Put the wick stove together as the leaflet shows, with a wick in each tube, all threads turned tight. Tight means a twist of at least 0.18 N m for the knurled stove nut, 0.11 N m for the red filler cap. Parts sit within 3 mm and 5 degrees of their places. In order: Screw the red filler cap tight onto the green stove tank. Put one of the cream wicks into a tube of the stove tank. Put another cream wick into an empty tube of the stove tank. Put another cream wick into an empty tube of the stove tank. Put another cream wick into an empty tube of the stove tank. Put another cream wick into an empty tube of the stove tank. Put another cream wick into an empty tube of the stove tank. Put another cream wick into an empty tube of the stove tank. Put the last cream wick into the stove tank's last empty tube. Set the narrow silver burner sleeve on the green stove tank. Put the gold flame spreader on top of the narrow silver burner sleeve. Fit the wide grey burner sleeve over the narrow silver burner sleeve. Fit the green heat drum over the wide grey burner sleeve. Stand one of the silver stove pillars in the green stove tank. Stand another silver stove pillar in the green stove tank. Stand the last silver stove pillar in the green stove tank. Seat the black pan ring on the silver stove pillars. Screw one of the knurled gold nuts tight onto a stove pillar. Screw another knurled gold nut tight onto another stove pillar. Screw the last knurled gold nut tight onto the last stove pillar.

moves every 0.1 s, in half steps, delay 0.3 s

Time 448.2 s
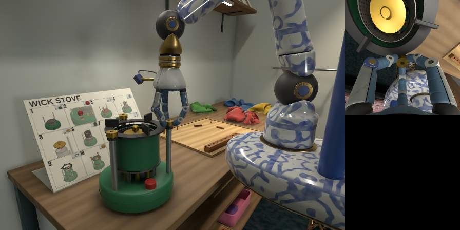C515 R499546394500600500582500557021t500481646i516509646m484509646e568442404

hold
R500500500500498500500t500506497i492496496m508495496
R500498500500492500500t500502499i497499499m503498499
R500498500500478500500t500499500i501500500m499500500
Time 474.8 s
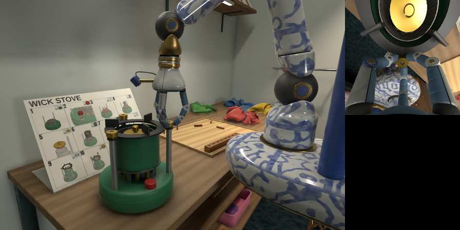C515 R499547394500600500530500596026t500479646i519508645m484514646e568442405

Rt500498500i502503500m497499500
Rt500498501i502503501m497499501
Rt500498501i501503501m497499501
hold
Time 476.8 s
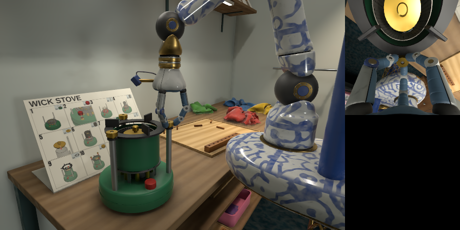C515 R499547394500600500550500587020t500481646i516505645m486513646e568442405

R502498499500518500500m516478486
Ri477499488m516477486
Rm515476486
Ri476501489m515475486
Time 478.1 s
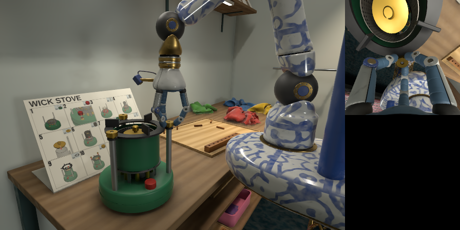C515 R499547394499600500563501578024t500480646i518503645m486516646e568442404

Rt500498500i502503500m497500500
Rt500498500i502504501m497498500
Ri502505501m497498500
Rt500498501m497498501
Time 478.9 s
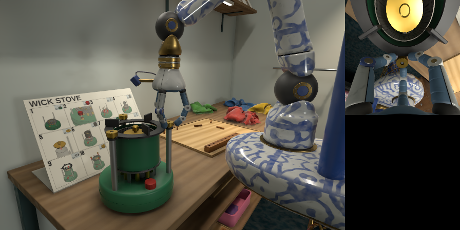C515 R499547394500600499541501591035t500474646i522511646m478514647e568442405

Rt500508497i490494496m511493495
Rt500513494i484491491m517490490
R500498500500504500500t500517493i480489489m521487488
R500498500500512500500t500513495i486492493m517490491
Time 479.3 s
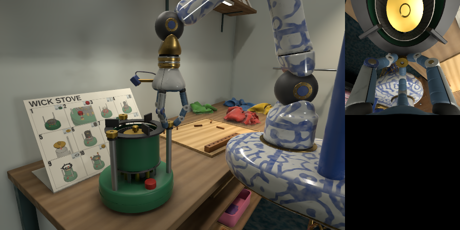C515 R499547394500600500540500592025t500479646i517509646m482511646e568442405

R500498500500520500500
R500498500500526500500i486493493m516489491
R500498500500530500500i485494492m515488491
R500498500500532500500
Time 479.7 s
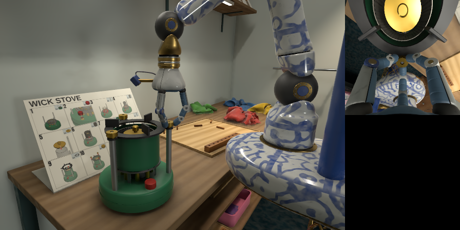C515 R499547394500600500547500588021t500481646i516507645m484511646e568442405

R500498500500532500500t500512494i482495491m515485490
R500498500500532500500t500514493i479495490m517482488
R500498500500530500500t500516492i477495488m518480486
R500498500500528500500t500517491i476495487m519479485
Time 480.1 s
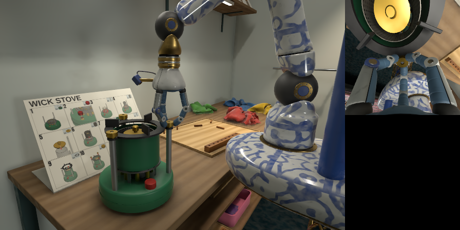C515 R499547394500600500566500575021t500482646i517506645m486514646e568442404

R500498500500524500500m519478485
R500498500500518500500i475496487m518479486
hold
hold
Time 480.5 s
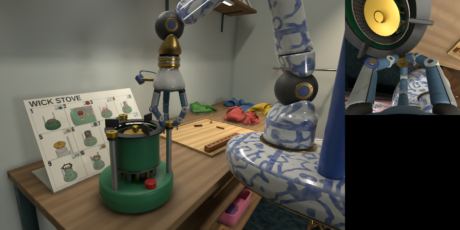C515 R499547394500600500580500560020t500482646i517506645m486513646e568442404

Ri474497487m517478486
hold
Rt500510495i484498493m511486492
Rt500502499i497499499m502498499
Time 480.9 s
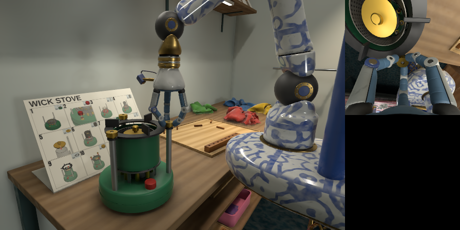C515 R499547394500600500582500557020t500482646i516506645m486513646e568442404

Rt500499500i501499500m500501500
R500500500500500500500t500499500i501500500m499501500
R500500500500486500500t500498500i501501500m499501500
R500500500500458500500t500498500i502501500m498501500
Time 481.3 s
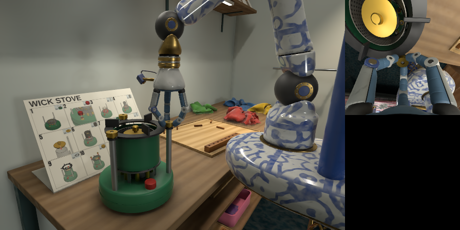C515 R499547394500600500582500557023t500481646i518506646m485514646e568442404

R501500502500438500500t500496500i503502500m497501500
R501500502500430500500
R500500500501440502500i502502500m498500500
R500500500501468502500t500498500i501503500m497499500
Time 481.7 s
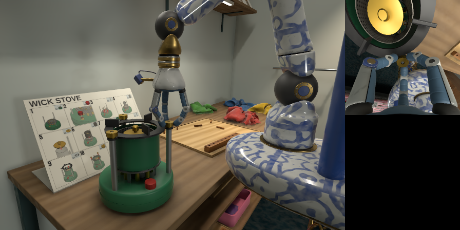C515 R499547394500600500563500577028t500478646i520508646m483515646e568442404

R500498500500490500500i501503500m497498500
Ri501503500
R500500500t500499501i501502501
hold
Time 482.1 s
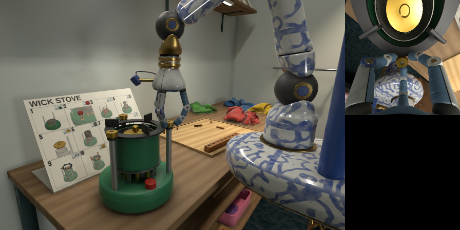C515 R499547394500600500539500592033t500475646i522511646m479514646e568442405

Rm499500500
Rt500504500i497499500m503498500
R502500499t500510500i492496500m508495500
Rt500511500i490495500m510494500
Rt500505498i494496498m505497498
Rt500509494i489494493m511493493
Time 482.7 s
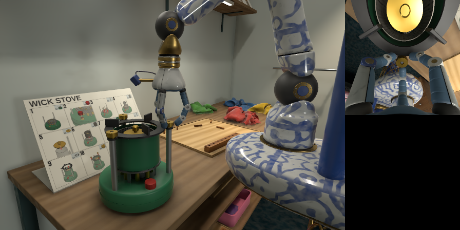C515 R499547394500600500539500592030t500478647i520512647m480512646e568442405

R501502502499504498500t500514492i483491489m517489489
R500500500499512498500t500513493i486492491m515490491
R500498500500520500500t500512494m514491492
R500498500500526500500t500514493i484492491m515489490
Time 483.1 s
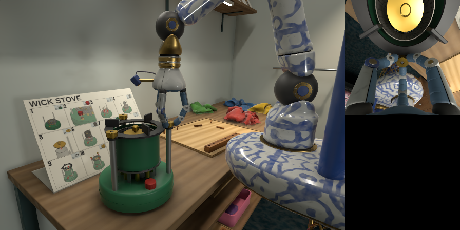C515 R499547394500600500540500591021t500481646i516509645m484510646e568442405

R501498502500530500500t500516492i481492489m517487488
R501498502500532500500t500517491i478491488m518484487
R500498500500532500500i478493488
R500498500500532500500m517482487
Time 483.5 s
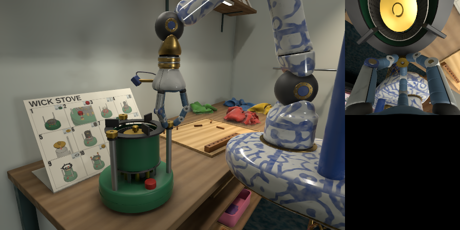C515 R499547394501600500556500583021t500482646i517507645m486512645e568442404

R500498500500530500500i477496488m516481487
R502498499500528500500m515479487
R502498499500524500500
R500498500500518500500i476498488m514478487
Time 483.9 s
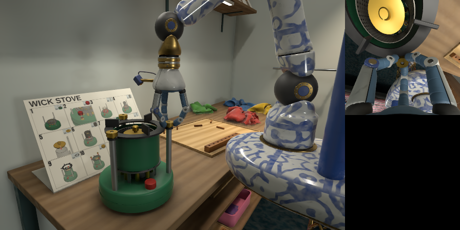C515 R499547394500600500574500567021t500482645i517505645m487514645e568442404

hold
hold
R500496500t500515493i479497490m514483489
Rt500506498i491499497m506493497
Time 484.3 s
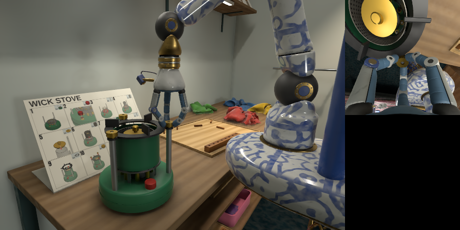C515 R499547394500600500582500558020t500482645i517506645m485511645e568442404

R500494500t500499500i500499500m500501500
R500490500i501500500m499501500
R500476500t500499499i501500499
R503462503t500498499i501501499m499500499
R510456513t500495500i504503500m496502500
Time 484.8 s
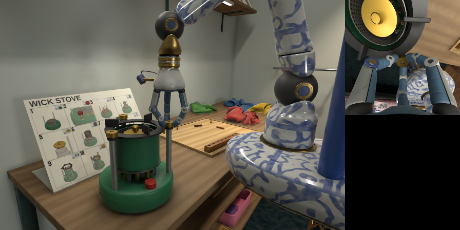C515 R499546394500600500582500558023t500480646i518506646m484512646e568442404

R520454526t500489501i509508501m490505501
R532452545t500486501i512509501m487506501
R545448559i510508501m489504501
R550448566
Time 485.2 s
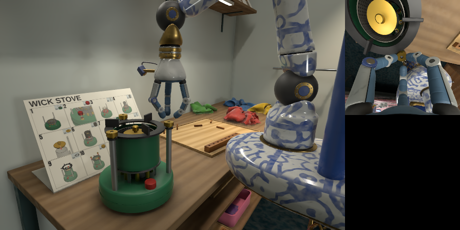C515 R500538396500600500582500557029t500477645i520508645m482513645e575441404

R551450570502500499500
R547458565
R541466556i500501500
R529482542
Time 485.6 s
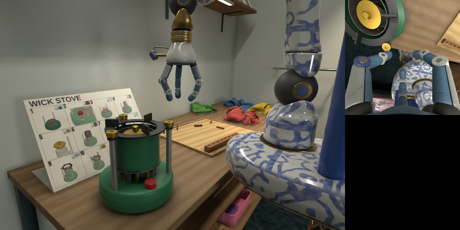C515 R510527408499600499582501557054t500465646i531517646m470518646e589439403

R518496527
R508502514
hold
hold
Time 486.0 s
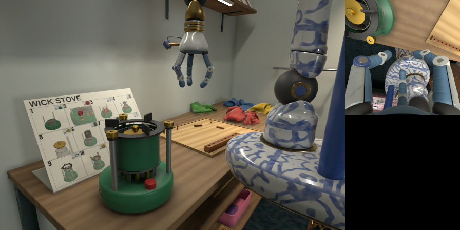C515 R518522419500600499582501557055t500464646i531518646m469518647e595439402

hold
hold
hold
hold
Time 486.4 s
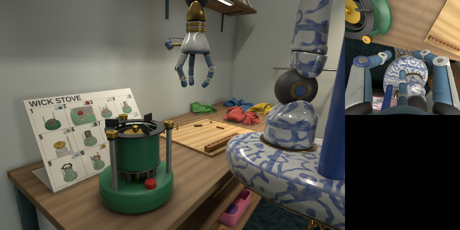C515 R519522420500600500582500557055t500464646i531518646m469518647e595439402

hold
hold
hold
hold
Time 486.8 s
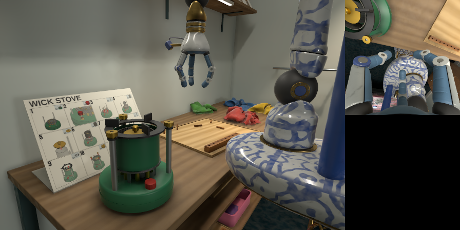C515 R518522420500600500582500557055t500464646i531518646m469518647e595439402

hold
hold
hold
hold
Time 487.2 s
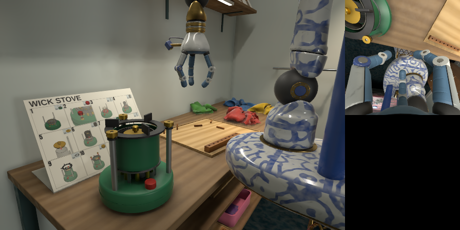C515 R518522420500600500582500557055t500464646i531518646m469518647e595439402

done
